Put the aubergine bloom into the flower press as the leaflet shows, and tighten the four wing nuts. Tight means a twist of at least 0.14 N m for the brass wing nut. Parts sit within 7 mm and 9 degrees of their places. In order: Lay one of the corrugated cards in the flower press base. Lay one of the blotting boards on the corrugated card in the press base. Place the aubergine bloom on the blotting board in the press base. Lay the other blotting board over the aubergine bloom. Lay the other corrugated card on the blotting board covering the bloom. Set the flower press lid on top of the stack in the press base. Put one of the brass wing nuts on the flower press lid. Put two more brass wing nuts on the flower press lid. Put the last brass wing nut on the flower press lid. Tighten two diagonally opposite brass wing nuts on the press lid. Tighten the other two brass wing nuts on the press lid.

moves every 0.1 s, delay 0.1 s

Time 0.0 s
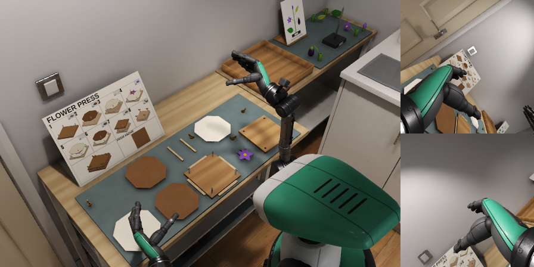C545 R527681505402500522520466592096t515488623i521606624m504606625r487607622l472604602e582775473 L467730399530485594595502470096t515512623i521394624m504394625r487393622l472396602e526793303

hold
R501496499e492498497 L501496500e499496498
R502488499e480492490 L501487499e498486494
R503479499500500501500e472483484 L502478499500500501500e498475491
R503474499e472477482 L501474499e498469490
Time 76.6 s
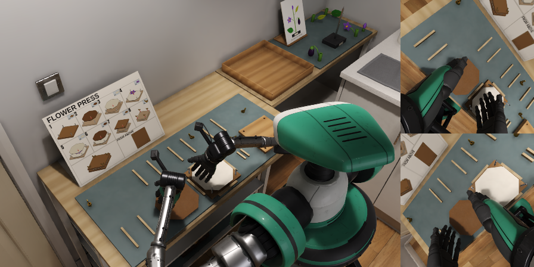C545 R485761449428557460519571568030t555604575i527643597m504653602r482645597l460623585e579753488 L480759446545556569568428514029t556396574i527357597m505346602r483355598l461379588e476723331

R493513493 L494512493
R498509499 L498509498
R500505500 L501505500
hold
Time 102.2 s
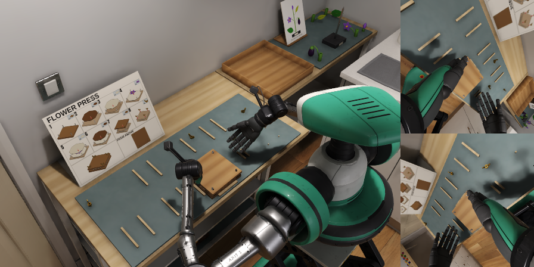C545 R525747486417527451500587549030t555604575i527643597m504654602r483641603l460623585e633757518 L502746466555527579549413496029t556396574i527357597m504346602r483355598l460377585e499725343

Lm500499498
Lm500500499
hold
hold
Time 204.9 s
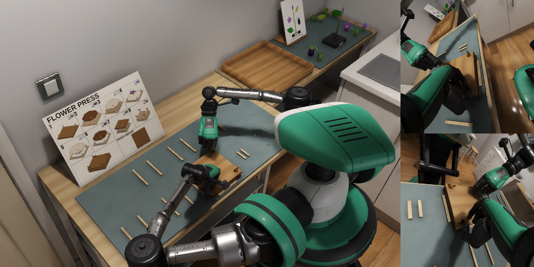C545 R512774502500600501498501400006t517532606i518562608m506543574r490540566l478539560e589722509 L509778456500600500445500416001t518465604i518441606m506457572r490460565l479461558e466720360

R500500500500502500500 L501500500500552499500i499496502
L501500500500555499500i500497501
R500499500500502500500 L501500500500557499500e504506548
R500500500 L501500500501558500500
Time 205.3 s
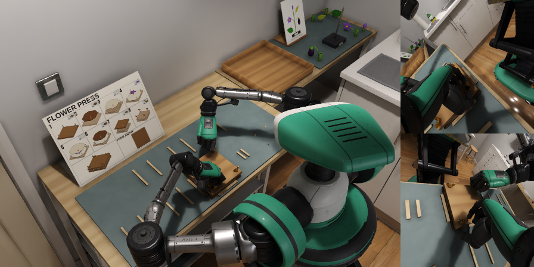C545 R512775502500600501496501400007t517531606i518563608m506543574r490540566l478539560e589722509 L510778456501600499404500473007t518469606i518436608m506457574r490460566l478461560e467723376

R500501500500502500500 L501499499501558500500
R501503500 L501500499500557500500i500501500e513499549
R501506499500501500500 L500499499500550500500
R500510499500501500500 L500499499500540500500t500502500i499500500
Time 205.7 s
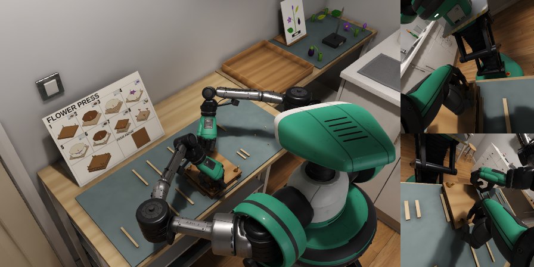C545 R512775503500600501494501400007t517531606i518563608m506543574r490540566l478539560e590723509 L510778457501600500413501550007t518469606i518436608m506457574r490460566l478461560e472723395

R500510499500508500500 L499498499500516500500t499503500i499498500
R500507500500518500500 L499497499500488501500t500502500i500498499e496497492
R501507502500531500500i499501502 L498495500500462501500
R502506502500541500500i499502503e543500514 L499492501500447500500
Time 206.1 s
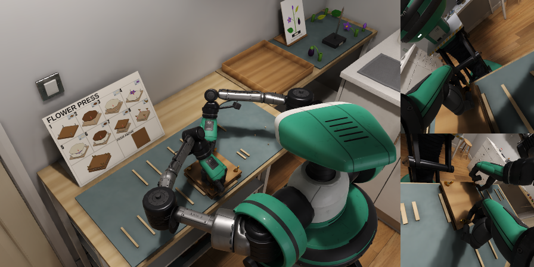C545 R512778502500600500478500403006t517531606i519561605m506543574r490540566l478539560e596724511 L510778456500600500419500558011t517471606i517434608m506457574r490460566l478461560e471723393

R503505502500547500500i498503505e548497513 L499492501500439500500i500501500
R503505502500549500500i498504506e545493510 L499494500500437500500
R503505501500549500500i498505506e539491507 L499496500500437500500
R503505500500548500500i498506506 L499498500500438500500
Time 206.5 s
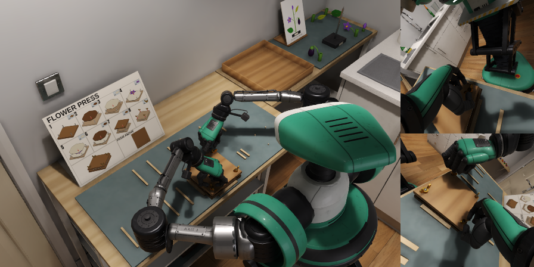C545 R513778503500600501424500435005t517531606i519559605m506543574r490540566l478539560e614721515 L510775456499600499402499480011t518471606i517434608m506457574r490460566l478461560e466721372

R502505500499545500500i498507506 L499499500501442500500t500499500i500501500e499487455
R502506500499540500500i498507506 L500499500501448500500t500495498i501505498m500500498r500500498l501500499
R502506500499537500500i498508506e508499500 L500499501501452500500t500498500i500503500m500499500r499500500l501500500
R502506500500537499500i498508506 L500500501501453500500t500496498i501504498m500500499r500500499l500500499e502502485
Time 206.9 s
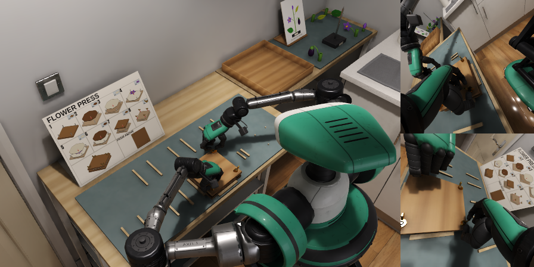C545 R514778502499600501401499489005t517531606i518560606m506543574r490540566l478539560e621718516 L509775456500600499444499417006t518469606i518437607m506457573r490460565l479461559e466717359

R501507500500537499500i498509506 L500499501501453500500t500501501i500500501m500500501r500500501l500500501
R501507500500538499500 L500499500500451500500t500499500i500502500r501500500l500500499
R501507500499541500500t501500500i498509506 L499499501500448500500t500502501i500499501r500500501l501500500
R500507499499544500500i498509506 L499500501500444500500
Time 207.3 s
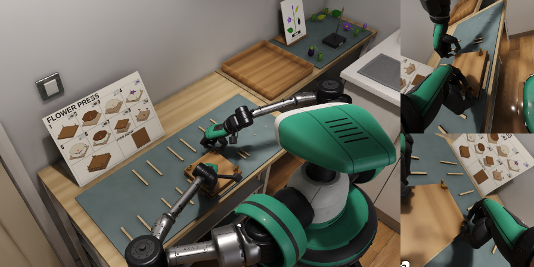C545 R514778502499600501408499539006t516531607i518561607m506543574r490540566l478539560e618720516 L510774455501600499507499400005t518468606i518439607m506457574r491460566l479461559e466720360

R500507499499546499500e466508496 L499500501500440501500l500500501e501514553
R499507498499546499500i498510507e460507493 L499500501499439501500
R499507498499541499500t502500500e463507492 L499505501499448501500
R499505499499532499500i499505502 L500509500499460501500e511514545
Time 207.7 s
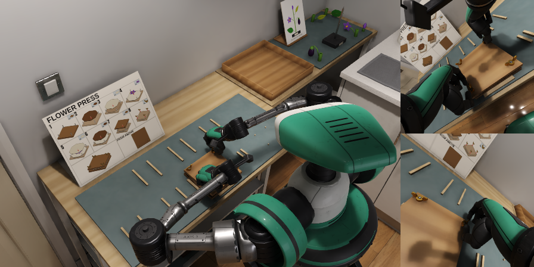C545 R514779501499600501448499585010t517531606i517568612m506543574r490540566l478539560e604723514 L510775455502600501577499437007t518469606i518438608m506457574r490460566l479461560e468727381

R499500499500518499500i501495496 L500507499499477501500e508506527
Ri502493495 L501503499e504500513
Ri501494496 L500500499499498501500
Rt502501499
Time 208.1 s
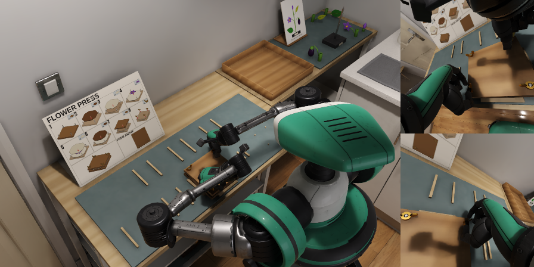C545 R514779501500600501467500595009t517531607i518565609m506543574r490540566l478539560e600724512 L510777455501600501592500460007t518469606i518438608m506457574r490460566l479461560e470728388

R499499500500501500500t501501498
hold
Rt501501499
R500499501500493500500t501498500i500503500 L500502500500508500500
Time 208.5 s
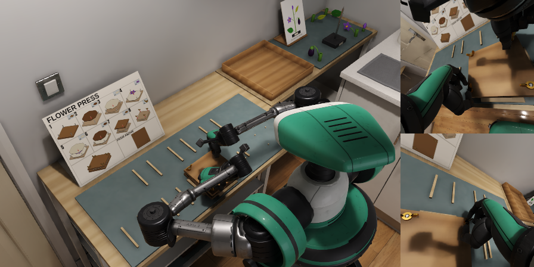C545 R514779501500600500468500595008t518531606i518563608m506543574r490540566l478539560e600724512 L510777455500600500592500461007t518469606i518438608m506457574r490460566l479461560e470728388

R501498502500480500500 L500504500500521500500
R501495502500463500500t500497500 L500504500500536499500
R501492502500449500500e543487509 L500502500500550499500
R501490502500443500500t499500501e544486507 L500501500500557499500
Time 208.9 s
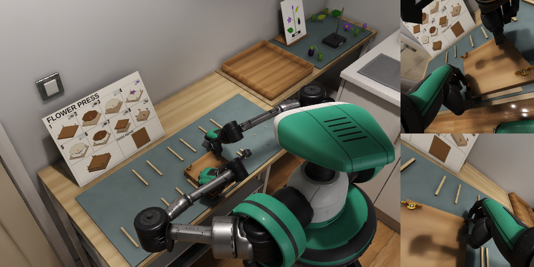C545 R514778501500600500438500578012t519528606i518566608m506543574r490540566l478539560e611721515 L509778456501600499573499432007t518469606i518438608m506457574r490460566l479461560e467724375

R501493502500444501500e535484504 L500500500501556499500t499499500i499500500
R500496502500448501500e523487502 L500500500501552499500e500481462
R499498503499452501500 L500500500501549499500
R498499503499455500500 L500501501500546499500
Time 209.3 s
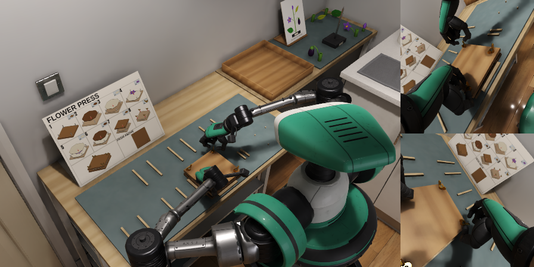C545 R514776502500600501401500514012t518528607i518566608m506543574r490540566l478539560e621716516 L509779456500600499506499400007t518469606i518437608m506457574r490460566l479461560e466717359

R498499502499456501500t500503500i500497500 L500501501500544498500
R498500500500456501500t500503499i500497499l501500499 L500500501501543498500
R498500501500456501500t500508496i501492496m500500497r500500498l501500498e479519497 L500500501501543499500i500502500
R498500500500454500500t500501499i500498499m499500500r499500500l501500500 L500500500501546499500
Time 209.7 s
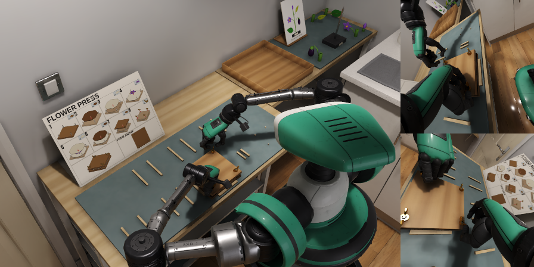C545 R513776503500600500411500455008t518531606i518563607m506543574r490540566l479539559e616721516 L509779456500600499448499415007t517469606i518437608m506457574r490460566l479461560e466715361

R498500500500449500500t500504498i501495498m500500499r500500498l500500499 L500500500500552499500
R497500500501443500500t500497502i500502502m500500502r500500501l500500501 L501500500500558499500e501508542
R497501499501439500500 L501500500500562499500
R497500498501437500500i499503502e434492476 L501500500501563499500i500502499e508504555
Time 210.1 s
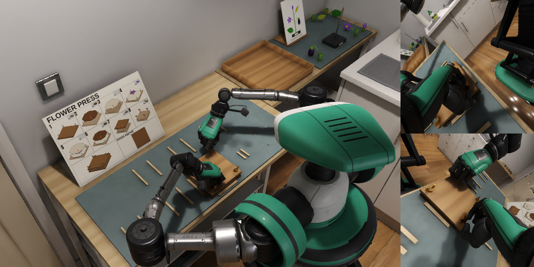C545 R512776503500600500464500407004t518533605i519560607m506543573r490540565l479539559e596724511 L510779457500600499404500472006t517469606i518437608m506457574r490460566l479461560e466719377

R498501497501436500500 L501500499500563499500
R498501497501439499500 L500499499500561500500
R499505497501449499500 L500499499500551500500e514498541
R500508498502465499500 L500499499500535500500t500504501i500499499
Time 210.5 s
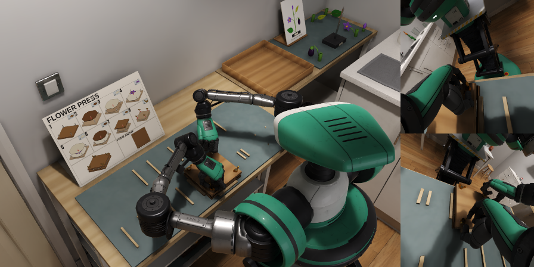C545 R511776502499600499546499411007t518531606i518562608m506543574r490540566l479539559e573721499 L510779457501600500416500554006t517468606i518437608m506457574r490460566l479461560e471720396

R501509500502493499500e494499494 L499498499500506500500t500504500i500498499
R501508502502517499500e510502508 L500497500499482500500t500503500
R501507504501527499500i499503503e519504515 L499496500500473500500
R500507503501525500500e520506515 L499497501500476500500
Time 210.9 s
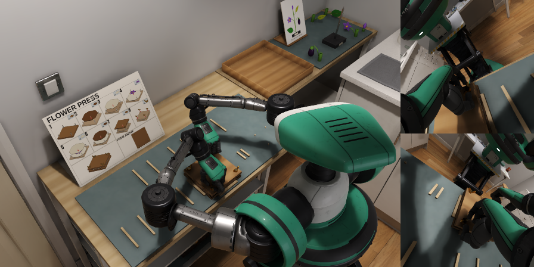C545 R512778501500600499550499413006t518531606i518560605m506543574r490540566l479539559e575721500 L510778456500600499417501556011t517472606i518435607m506457574r490460566l479461560e471719394

R500507503501522500500i499504504 L499496501500479500500i500499500
R500507503501522500500i499504505 L500496501500479500500
R500506503501522499500 L500497500500479500500
R500506503502526499500i499505506 L499497501500475500500
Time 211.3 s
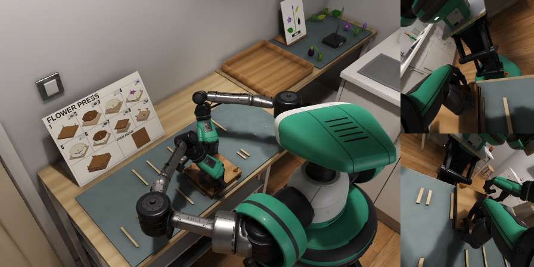C545 R512778502499600499521499402006t518531606i518561605m506543574r490540566l479539559e582723505 L510776456500600500404500529011t517472606i518434607m506457574r490460566l479461560e468719387

R501507503502540499500i498505506e542505521 L498497501500461500500e492494465
R502507503501554500500i498506506e558504525 L498497500500447501500
R503507502501561500500i498507506e564502522 L498497500500440501500
R503507502501561499500i498508507e560498515 L499498500500441500500t500497500i500502501
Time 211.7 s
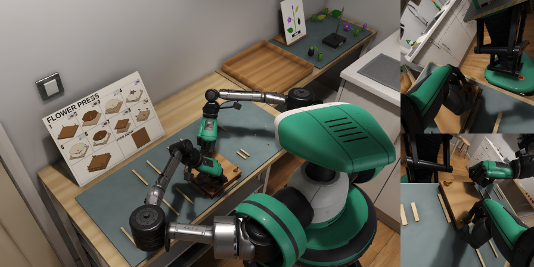C545 R512778503499600500464499407006t518531606i518560606m506543574r490540566l479539559e602724513 L510775456499600499404499471011t517472606i518434607m506457574r490460566l479461560e466716371

R502507501500556499500i498509507e549494509 L499499500501446500500t500498499i500502499r500500499l500500499
R501507500499549500500e538491505 L499500500501452500500t501492497i501507497m500500498r500500498l500500498
R501508500500545500500i498510506 L499500500501456500500t500499500i500501500m499500500r500500499l501500500e502498480
R501508500500545500500i497511506 L499500500500457500500t501496499i501505499m500500499r500500499l501500499
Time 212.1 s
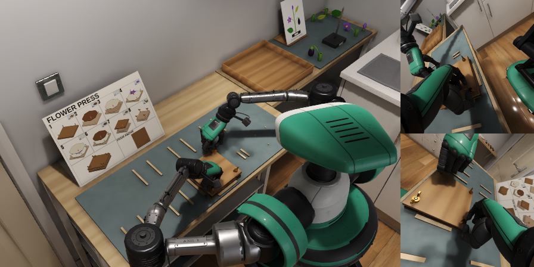C545 R513778502499600500411500454005t518531606i518559607m506543574r490540566l479539559e618720516 L510775456500600500448500414004t518467605i518439606m506457573r490460565l478461559e466712359

R501508499500545499500i497512506e513502500 L498501500499456500500t500502502i500499502m500500501r500500501l500500501
R501507500499545499500i497513507e506512498 L498499502500455500500t500502501
R500508500499548499500 L498500502500453501500
R500508500499550500500i497513507 L499500502500450501500
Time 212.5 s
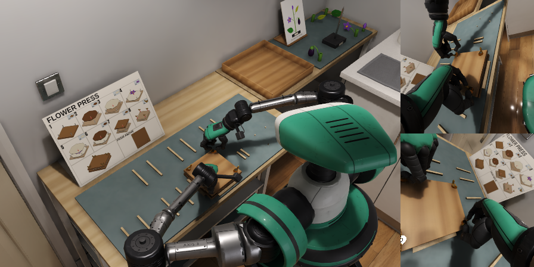C545 R514778502500600500401500514006t518531606i518560607m506543574r490540566l479539559e621722516 L510775455501600499506499400005t518468606i518438608m506457574r490460566l478461560e466714361

R499508500499555499500i497514507 L498500501500446501500
R499508499499560499500e459512495 L498500501500441501500
R499508499500556499500e455511492 L498504501499445501500e508515561
R499508500500545499500i497514506e460510491 L499509502499455501500e511515552
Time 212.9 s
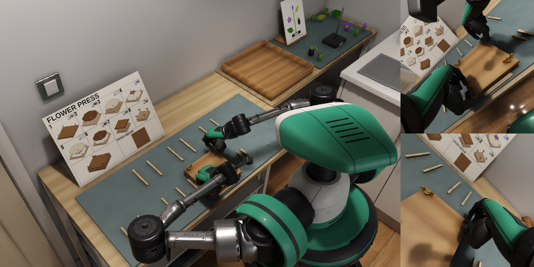C545 R514778501499600500438500579009t517531606i517566610m506543574r490540566l479539559e607726514 L510775455501600501574500432006t518469606i518438608m506457574r490460566l478461560e467720380

R498501500500528500500i499502499e474506492 L500508501499472501500
R499498499500513501500t501507497i500502499m500500499r500500499l500500499 L501504499499487501500
Rt502515493i502492497m500500497r500500497l500500497 L501500498499497501500
Rt502518491i502486495l501500497 L500501499
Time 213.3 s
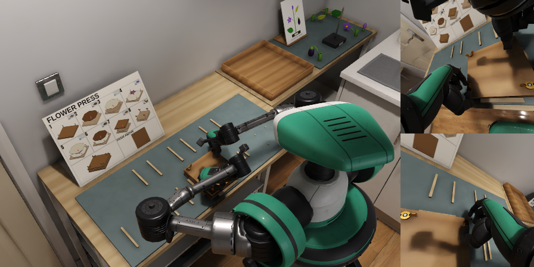C545 R514779501500600500468500595011t517533605i516574612m506543574r490540565l479539559e601728512 L509777456501600501592500461006t518469606i518438608m506457574r490460566l478461560e469723389

R499500500501500500500t503514494i502487496m500500497r500500497l501501497
Rt502514496i502490491m500500497r500500497l501501498
Rt501506501i502496493m500500497l500500498
R500499499500496500500t500501502i500499496r500500498l500500498 L501500499500504500500
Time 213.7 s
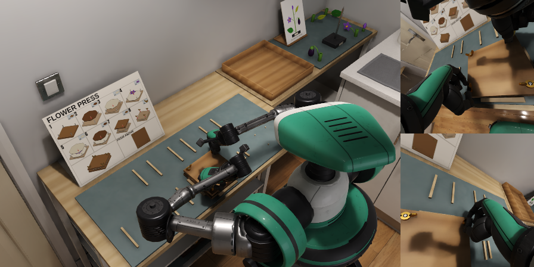C545 R514780501500600500468500595000t519551598i518562607m506543569r490540561l479540555e601728512 L509778456500600500592500460006t518469606i518438608m506457574r490460566l478461560e469723389

R500498500500484500500t499493504i500499499m500500501r500500501l500500501 L501502499500516500500
R501496501500469500500t499484507i500500501m500500504r500501504l500500502 L500503499500530500500
R501493501500453500500t499481506i499503502m500500506r500500504e540487510 L499503500500546499500
R501491501500444500500t499484504i499503502m500500502r500501503l500500502e544484509 L500501500500556499500
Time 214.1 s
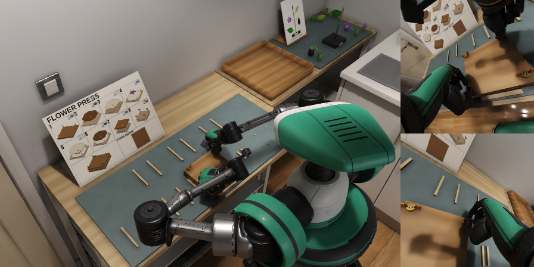C545 R514779501501600500442500582000t518541604i518563606m506543571r490540563l479540556e610725514 L509778455500600499577500436006t518469606i518438608m506457574r490460566l478461560e467720378

R500491502500443501500t500490502m500501502r500500502e538484506 L500500500500557499500
R499494503500447501500t500496500r500500502l500500502e526486503 L500500500501553499500e500484457
R499497503499451501500e513490501 L500500500501549499500i499500499
R499498503499455501500 L501500500500546499500
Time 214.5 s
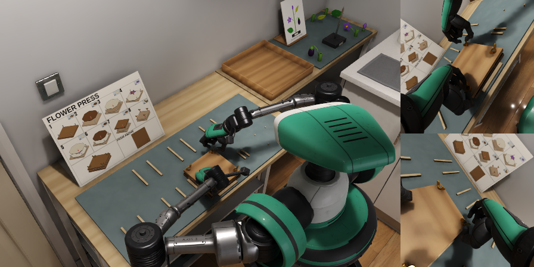C545 R514776502501600501402501519011t517528606i517566608m506544574r490540566l478540558e621720516 L509779456500600499512499401007t518469606i518437608m506457574r490460566l478461560e466714360

R499499502499457501500t500501500i500499500l501499501 L501500500500543499500i500501499
R498499501500458501500 L500500501501542498500
R498500501500458501500t500506498i501494498m500500499r500500498l500500499 L499500501501542499500i500502500
R498500501500457501500t500502500i500497500m500499500r499500500l500500501 L500500501501543499500
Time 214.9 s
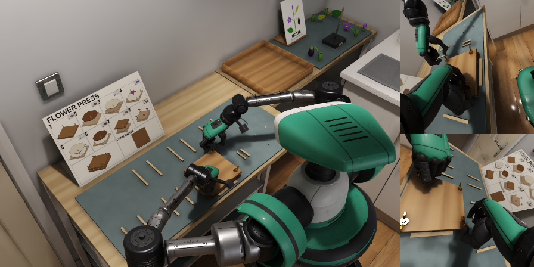C545 R513776502500600500408500460010t517529606i517565608m506544574r490540566l479539559e617722516 L509779456500600499454499411007t518469606i518436608m506457574r490460566l478461560e466712361

R498500500500452500500t501504499i501496499m500500499r500500499l500501500 L501500501500548499500t499499500i500502500e499515525
R497500500500444500500t500497501i500501501m500500501l500500501 L501500501500556499500
R496500499500438500500t500498501r500500501e439500484 L501500500500562499500i500502499
R497501498500436500500t500499501r500500501e434495478 L501500500500564499500
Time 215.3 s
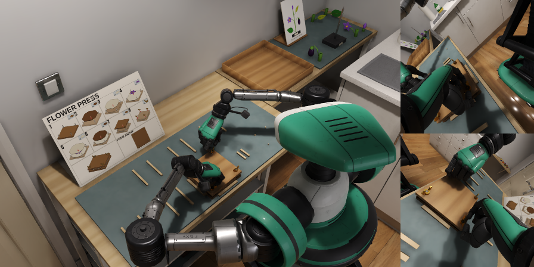C545 R513776503500600500456500410006t518531606i518562607m506543574r490540565l478539559e598725512 L509779457500600500407500462007t517469606i518437608m506457574r490460566l478461560e466717374

R498500497501436500500 L501500499500564499500
R498500497501437500500 L500500499500563499500i500503499e514501554
R499503497501445500500 L500499498500555500500e515493547
R500508497501456499500 L499499498500544500500t500502500i500501499
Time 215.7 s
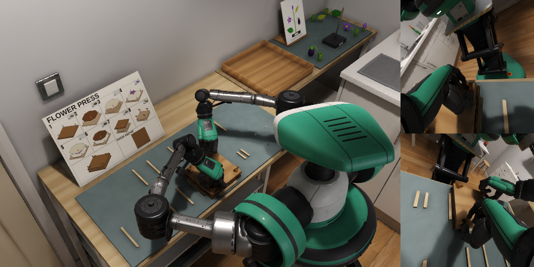C545 R511776502499600499540499408007t518532606i518563608m506544574r490540566l478539560e575722500 L510779457501600500412501547006t517468606i518437608m506457574r490460566l478461560e471718395

R500510500502482499500 L499498499500518500500t500503500i500499499
R500508501502510499500 L500498499499489500500t500503500e497498493
R500506503502536500500 L499495500500463501500i499498499
R500503503501553500500i499501502e545508532 L499492500500448501500i499498500e485495457
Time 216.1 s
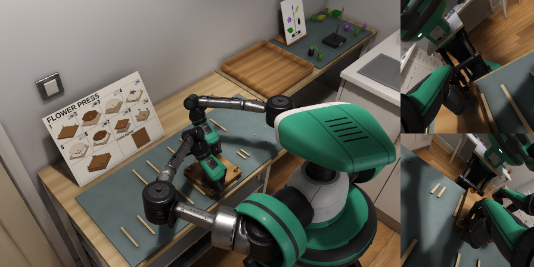C545 R512779501500600499552499415006t518532606i519562606m506544574r490540566l478539560e575723500 L510778456500600499418501558009t517471606i518436607m506457574r490460566l478461560e471716394

R501502503501562500500 L499492500500439501500e485494448
R501501502500564499500 L499493500500436500500i500499501e488493443
R501501501500564500500i499502503 L499496500501437500500e492491443
R501501501500563500500i499503503 L499498499501438500500
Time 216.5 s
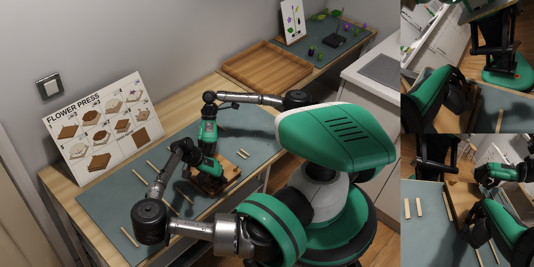C545 R513780502501600500473500404006t518532606i518561606m506544574r490540566l478539560e599726512 L510775456499600499402499479011t517471606i517434608m506457574r490460566l478461560e466714373

R501500501500558501500i498504503 L499499500501443500500t500499500i500501500
R501501501499551501500e542491507 L500498500501450500500t501495498i501505498m500500499r500500499l501500499
R501501501499545501500i498505503 L500499500501456500500t500497500i500503500m500500501r500499500l501500500
R501501501500544501500 L500499500501458500500t500496499i500504499m500500499r500500499l500500499
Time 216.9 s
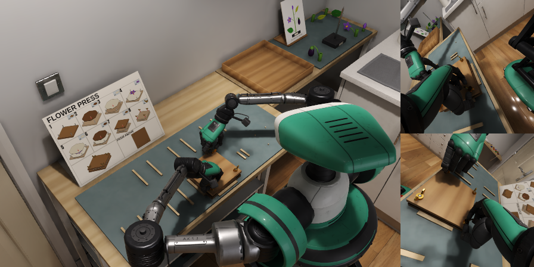C545 R513780502501600500414501448006t518532606i518561607m506544574r490540566l478539560e617723515 L509775456500600499443499418007t518469605i518437607m506457573r490460566l479461559e466709360

R500501501500544500500i498505503 L500500500500457500500t501491497i501508497m500500497r500500497l500500498
R500500500500544500500 L500499500500456501500t500501500i500501500m500499500r500500501l500500501
R501499499500546500500 L500499501500454501500t500504502i500497502m500500502l500500501
R502499498500548501500i500500499 L500499501501452501500
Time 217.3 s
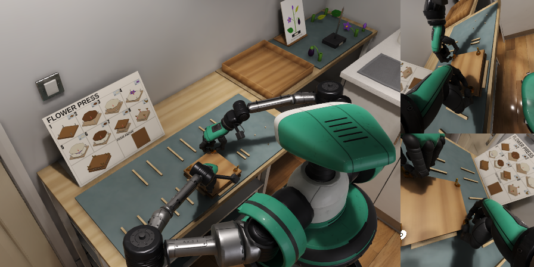C545 R514780502501600500400501506008t518532606i517566610m506544574r490540566l478539560e620721516 L509775455500600499499499400001t518465605i518441606m506456573r490460565l479461559e466711361

R501500498500552501500i500499499 L500499500501448501500m500500501
R500500498500557500500i500497498 L500499500500443501500e501509555
R499500497500558500500i500497498 L499501500500442501500
R499500498500550500500i501496498 L499506500499450502500
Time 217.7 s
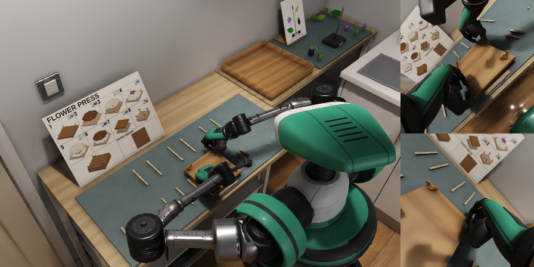C545 R514780501500600500431501572009t517531606i517566609m506544574r490540566l478539560e609726514 L509775455501600500566499425006t518469607i518437608m506457574r490460566l479461559e466715379

R499499498500537500500t500503498i501495497m500500498r500500498l501500499e467506491 L501508500499463501500e511513542
R499499498500520500500t500506497i501493497m500500497r500500497l501500497 L501506500499480501500
Rt501507497i501493497m500500497r500500497 L501502499
Rt501505498i500497499m500500497r500500497l501500497
